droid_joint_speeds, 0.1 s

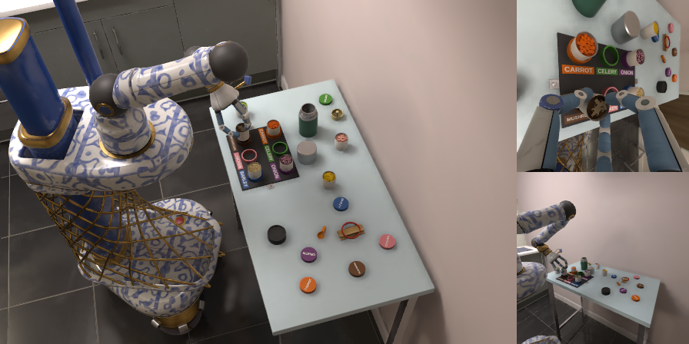R joints 2 67 60 139 74 -93 49, 366 150 816, 55 -34 -76, -14 -94 32, 30, tips 0 -25 147, 11 6 142, -24 18 147. Torso joints 527. Camera 634 -973 2139, -12 58 -80, 99 13 -6

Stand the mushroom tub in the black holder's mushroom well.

[-0.06, 0.01, 0.01, -0.07, 0.04, -0.01, -0.01, 0.90, 0.000, 0.000, 0.000, 0.000, 0.000, 0.000, -0.005, -0.016, 0.000, 0.000]
